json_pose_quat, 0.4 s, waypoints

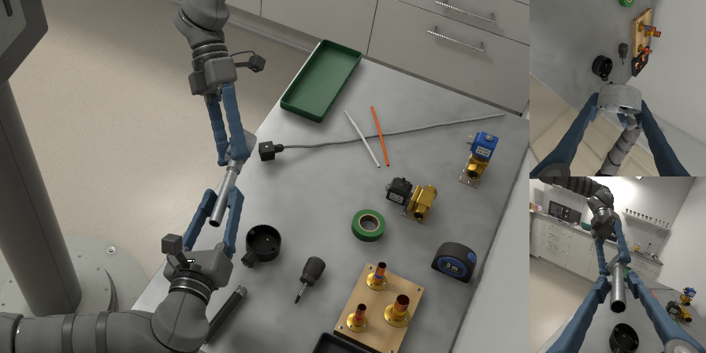R 556 -89 157, -9 100 0, 86 7 50, 32. L 537 9 157, 49 -67 -56, 46 -34 82, 60. Camera 814 -728 1118, -17 58 -79, 94 33 4
{"right": {"position": [0.556, -0.089, 0.157], "rotation": [0.382, -0.326, -0.626, -0.597], "gripper": 0.032}, "left": {"position": [0.537, 0.009, 0.157], "rotation": [0.458, 0.812, 0.345, 0.107], "gripper": 0.060}}

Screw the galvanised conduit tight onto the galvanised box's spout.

{"right": {"position": [0.556, -0.089, 0.158], "rotation": [0.369, -0.310, -0.632, -0.607], "gripper": 0.000}, "left": {"position": [0.537, 0.009, 0.158], "rotation": [0.459, 0.812, 0.345, 0.107], "gripper": 0.050}}
